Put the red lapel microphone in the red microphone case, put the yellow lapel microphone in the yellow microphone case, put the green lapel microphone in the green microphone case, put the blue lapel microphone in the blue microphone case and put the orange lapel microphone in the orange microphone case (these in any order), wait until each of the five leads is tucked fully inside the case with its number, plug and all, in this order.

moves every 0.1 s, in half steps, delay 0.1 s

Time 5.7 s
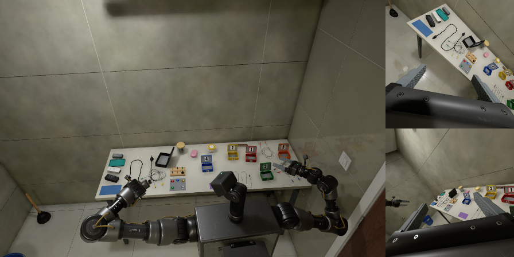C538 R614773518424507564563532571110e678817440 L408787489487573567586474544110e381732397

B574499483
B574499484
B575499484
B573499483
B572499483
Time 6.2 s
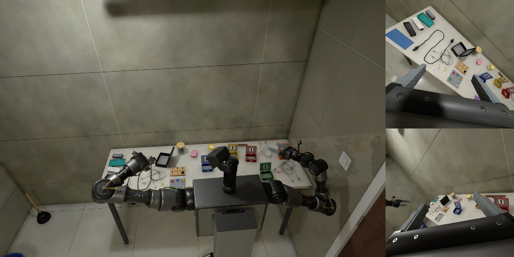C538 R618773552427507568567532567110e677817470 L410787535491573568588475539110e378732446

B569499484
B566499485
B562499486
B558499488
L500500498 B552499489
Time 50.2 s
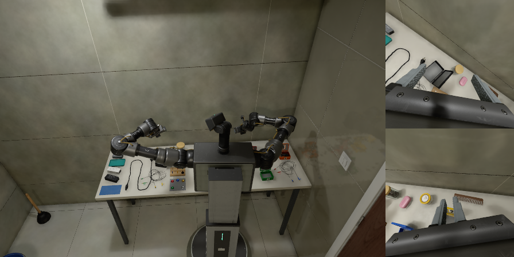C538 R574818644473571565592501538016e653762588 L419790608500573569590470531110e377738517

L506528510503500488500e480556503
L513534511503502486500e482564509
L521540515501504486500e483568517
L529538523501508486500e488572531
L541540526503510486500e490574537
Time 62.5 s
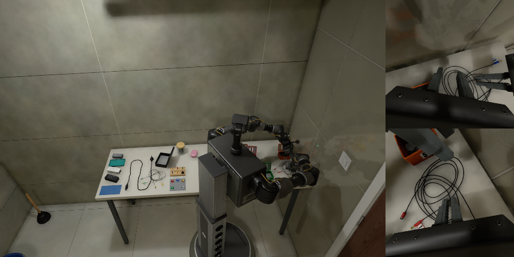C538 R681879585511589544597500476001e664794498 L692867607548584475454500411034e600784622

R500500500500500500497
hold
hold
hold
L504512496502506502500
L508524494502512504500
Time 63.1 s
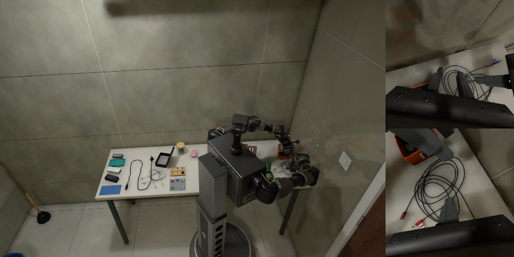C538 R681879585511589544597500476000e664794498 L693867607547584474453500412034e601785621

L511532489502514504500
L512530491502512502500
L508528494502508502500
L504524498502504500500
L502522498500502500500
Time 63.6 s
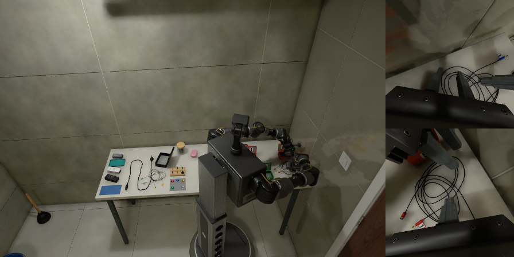C538 R681879585511589544597500476000e664794498 L695875605543586471445500417034e606791609

L502518498
L502510498
hold
hold
hold
L500502502
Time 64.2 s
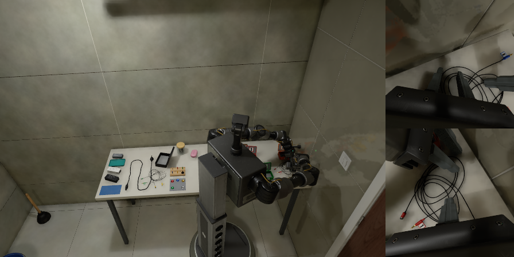C538 R681879585511589544597500476000e664794498 L695877605543586471444500417034e607794606

L500506500
L500508500
L500508500
L500510500
L500500500
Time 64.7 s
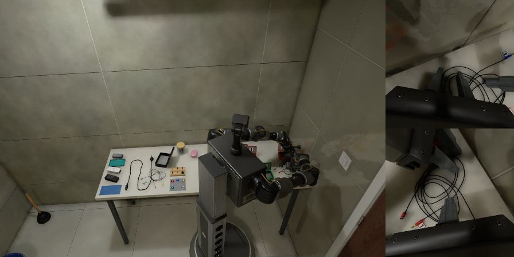C538 R681879585511589544597500476000e664794498 L695879605543585471444500417033e607795604

hold
hold
hold
hold
hold
L496500502
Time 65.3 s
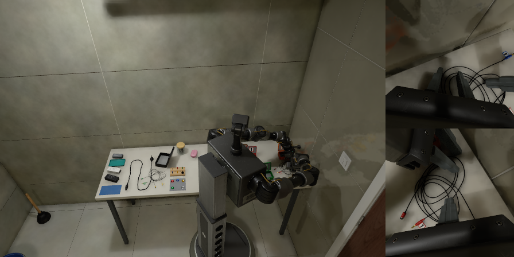C538 R681879585511589544597500476000e664794498 L695879605543586471444500417034e607795605

L492498504
hold
hold
L500500500
hold
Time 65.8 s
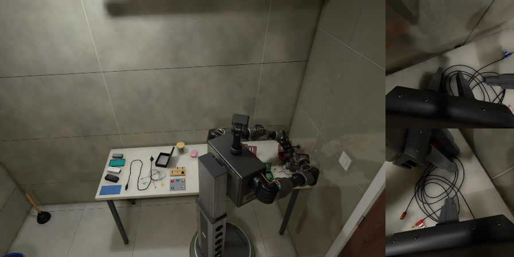C538 R681879585511589544597500476000e664794498 L694878606543586471444500417034e606794607

L500500500500500500473
hold
hold
hold
hold
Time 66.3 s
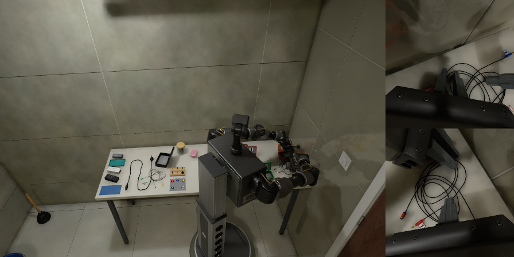C538 R681879585511589544597500476000e664794498 L694878606543586471444500417004e606794607

L500500498500500500497
hold
L500500500500500500506
hold
hold
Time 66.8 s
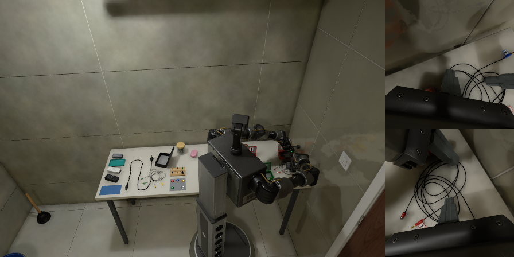C538 R681879585511589544597500476000e664794498 L694878606543586471444500417000e606794607

hold
hold
hold
L500500500500500500497
hold
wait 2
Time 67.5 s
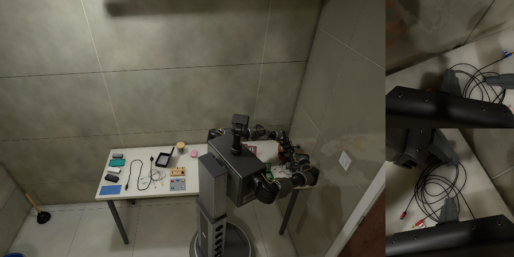C538 R681879585511589544597500476000e664794498 L694878606543586471444500417000e606794607

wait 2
R498484490502502500500
R495468478504506498500
R495458472508506498500
R493458474508506498500
R493458476506506498500
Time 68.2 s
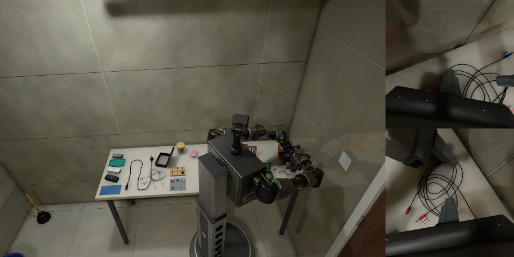C538 R680872581514587547596500473000e669791489 L694878606543586471444500417000e606794607

R493456480506504498500
R495454480508504498500
R495454480508504498500
R497454482508504498500
R497454484508504498500
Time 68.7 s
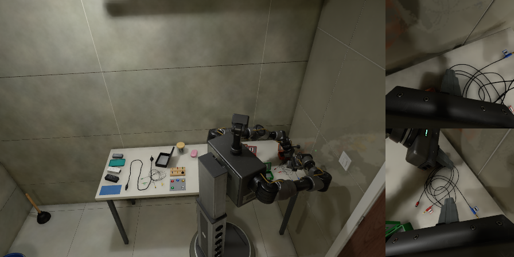C538 R679860575518584552595499468000e674786479 L694878606543586471444500417000e606794607

R497452486510504498500
R495450488510504498500
R495452486508502498500
R497450486508502498500
R495452486508504498500
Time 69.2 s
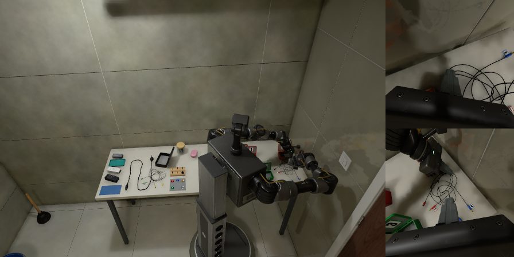C538 R678848572522579557594499465000e677781472 L694878606543586471444500417000e606794607

R495452486510504498500
R495450488510502498500
R497450488508502496500
R497452488508504496500
R497452488508504498500
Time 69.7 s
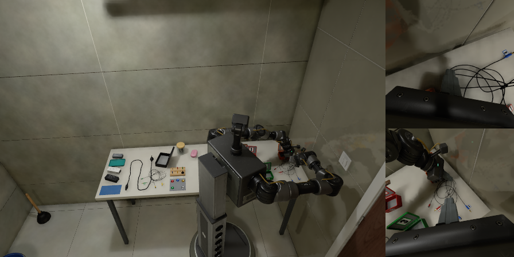C538 R677835568526573563593499462000e678776465 L694878606543586471444500417000e606794607

R497450488508502498500
R498450490508502498500e505470482
R498450490508502498500
R498450492508502496500
R498452492508502496500
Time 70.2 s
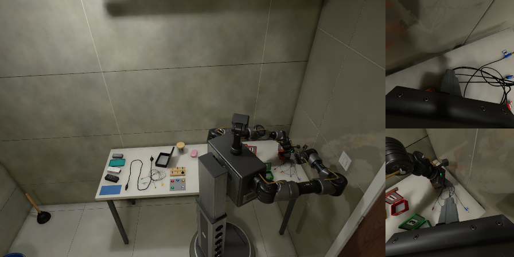C538 R676822565529568567592500460000e679769461 L694878606543586471444500417000e607794606

R498456494508502498500
R500474496
hold
hold
hold
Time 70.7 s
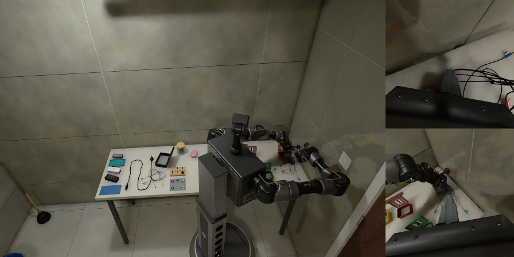C538 R676815564531564570591500459000e679766459 L694878606543586471444500417000e607794607

hold
hold
hold
hold
hold
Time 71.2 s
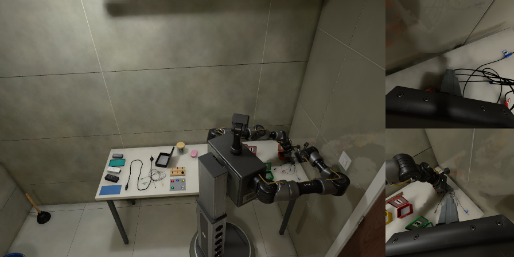C538 R676815564531564570591500459000e679766459 L694878606543586471444500417000e607794607

R498482498502500498500
R498466496506500496500
R498456494506502496500
R498458492506502498500
R500456494506502498500
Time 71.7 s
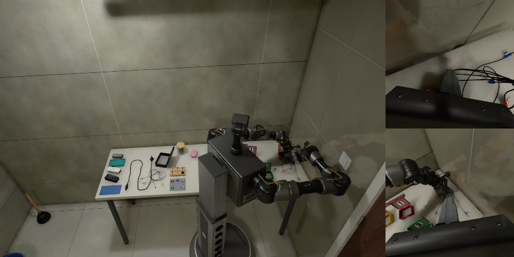C538 R676808564533561572591499458000e679762457 L694878606543586471444500417000e607794607

R500458494506500498500
R498456494506502496500
R498458492506502496500
R498458494508502496500e495470488
R498460494508500498500e495474486
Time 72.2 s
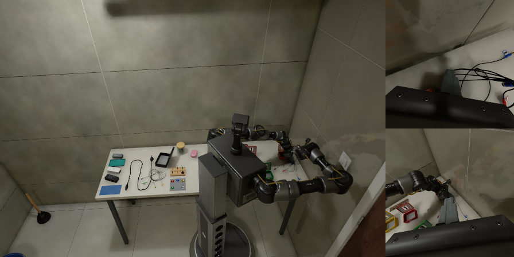C538 R675797562536556575590499457000e678756454 L694878606543586471444500417000e607794607

R498458494506500498500e496476490
R498456494506502498500
R500456494506502498500
R498452492508502496500
R498448492508502496500
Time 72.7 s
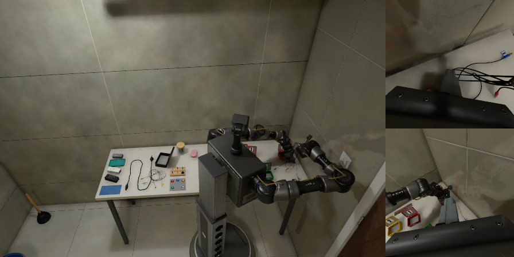C538 R675787560538552577590500456000e677751452 L695877605543585470444499417000e607793608

R498446492510502496500
R498442490510502496500
R495436488510502496500
R495430488512502495500
R496454490508500496500
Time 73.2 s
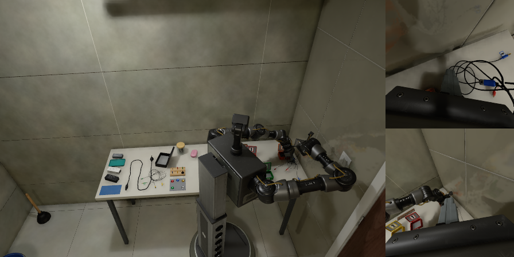C538 R675775559540545580589500455000e676745449 L694878606543585470444499417000e606794607

R498460494506500496500
R500460496506502496500
R500460498506502498500
R498458498506500498500
R500458496506500498500
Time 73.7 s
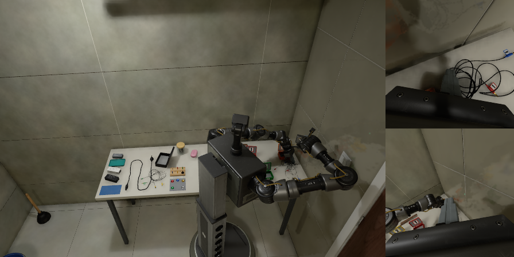C538 R674764557543539582589500454000e674740447 L694878606543586471444500417000e606794607

R500464494506502498500e492478490
R500478496504502498500
R500492500
hold
hold
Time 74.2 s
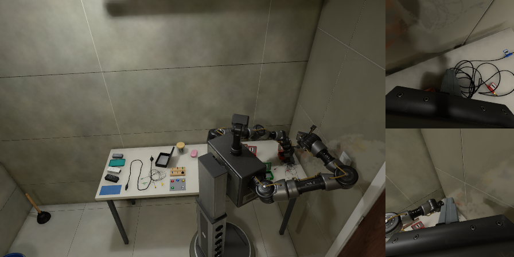C538 R674757556544535583588500453000e673737445 L694878606543586471444500417000e606794607

hold
hold
hold
hold
hold
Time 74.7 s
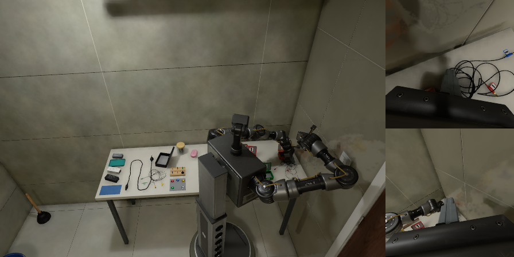C538 R674757556544535583588500453000e673737445 L694878606543586471444500417000e606794607

hold
hold
hold
hold
hold
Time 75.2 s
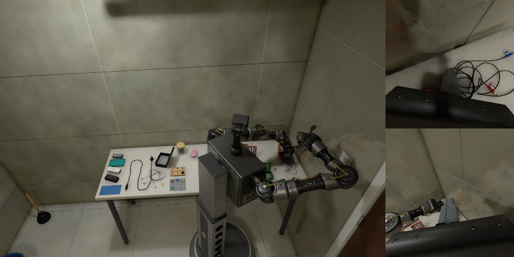C538 R674757556544535583588500453000e673737445 L694878606543586471444500417000e606794607

hold
hold
hold
hold
hold
